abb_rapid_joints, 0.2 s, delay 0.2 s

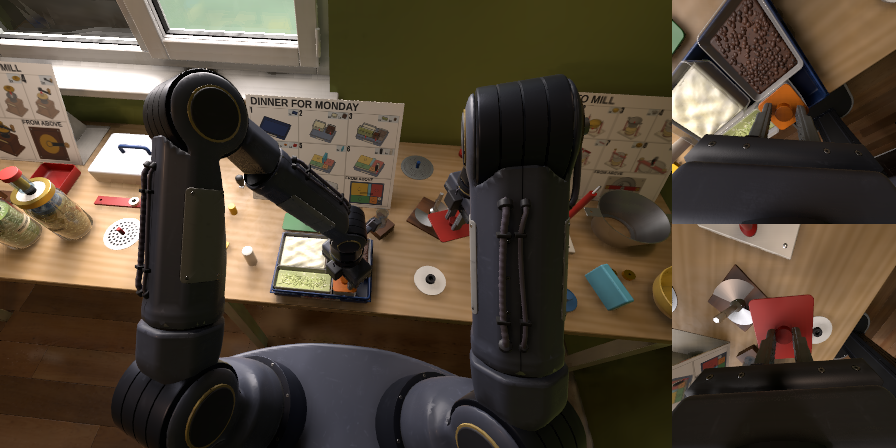R joints -29 53 -51 95 27 46 43, 499 -243 143, 0 0 -100, -93 -36 0, 23. L joints -16 57 15 114 -60 36 38, 356 10 73, -1 -1 -100, -69 -72 1, 34. Torso joints 578. Base. Head 5 57. Camera 43 6 798, 54 5 -84, 9 -100 0
T_ROB_R: MoveAbsJ [-29.3,53.3,-51.5,94.8,27.1,46.1,43.1], vmax, fine, tool0;
T_ROB_R: g_MoveTo 22.8;
T_ROB_L: MoveAbsJ [-15.7,56.7,15.2,114.1,-60.1,35.6,38.5], vmax, fine, tool0;
T_ROB_L: g_MoveTo 34.2;
Set_torso [578.1];
Set_base [0.0,0.0,0.0];
Set_head [4.9,57.0];

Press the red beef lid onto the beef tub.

T_ROB_R: MoveAbsJ [-30.6,52.9,-50.6,95.8,26.2,45.4,41.4], vmax, fine, tool0;
T_ROB_R: g_MoveTo 0.0;
T_ROB_L: MoveAbsJ [-14.7,53.2,17.5,114.9,-57.1,38.3,35.8], vmax, fine, tool0;
Set_base [-0.1,0.1,0.0];
Set_head [5.1,57.0];
